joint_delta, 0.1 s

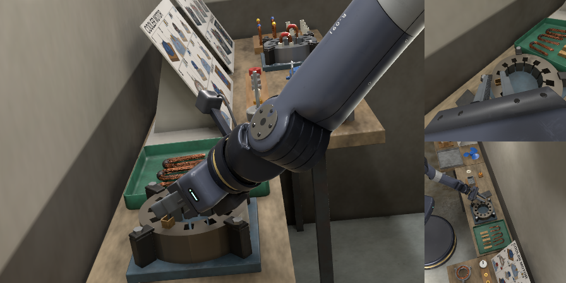R joints -30 36 101 -115 27 -47, 592 202 100, 85 2 -53, 2 -100 0, 24. Torso joints 469. Camera 134 687 446, 56 -74 -37, -82 -56 -14

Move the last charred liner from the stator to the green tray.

R506524498447504550500
